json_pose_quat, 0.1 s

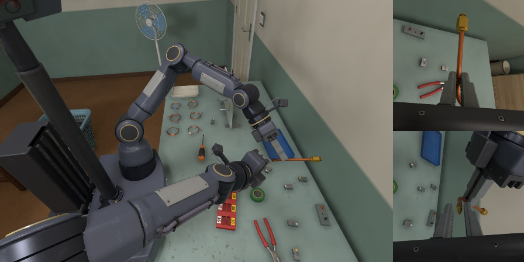R 513 -90 338, 74 50 -45, 47 11 88, 16. L 585 -60 324, 42 -64 -65, -23 -76 60, 7. Base. Camera 301 -457 835, 4 74 -67, 99 -10 -6
{"right": {"position": [0.513, -0.090, 0.338], "rotation": [0.203, 0.463, 0.716, 0.481], "gripper": 0.016}, "left": {"position": [0.585, -0.060, 0.324], "rotation": [0.343, 0.906, -0.035, 0.244], "gripper": 0.007}, "base": [0.000, 0.000, 0.000]}

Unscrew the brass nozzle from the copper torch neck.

{"right": {"position": [0.514, -0.091, 0.338], "rotation": [0.083, 0.618, 0.587, 0.516]}, "left": {"position": [0.585, -0.060, 0.325], "rotation": [0.343, 0.906, -0.035, 0.245], "gripper": 0.000}}
